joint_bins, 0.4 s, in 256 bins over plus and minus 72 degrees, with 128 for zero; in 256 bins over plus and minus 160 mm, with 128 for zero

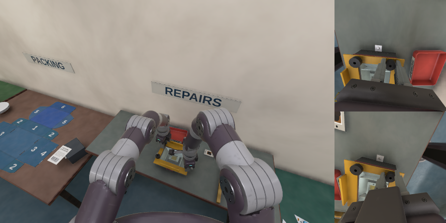R joints -15 37 38 89 -1 17 100, 419 -96 1048, 0 0 -100, -100 -10 0, 26. L joints -16 64 19 53 1 45 -99, 561 39 1048, 0 -1 -100, 91 -42 0, 26. Torso joints 962. Base. Camera 26 2 1842, 72 2 -69, 3 -100 0

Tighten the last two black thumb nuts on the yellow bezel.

128 128 128 128 128 128 128 118 128 128 128 128 128 128 128 128 128 128 128 128
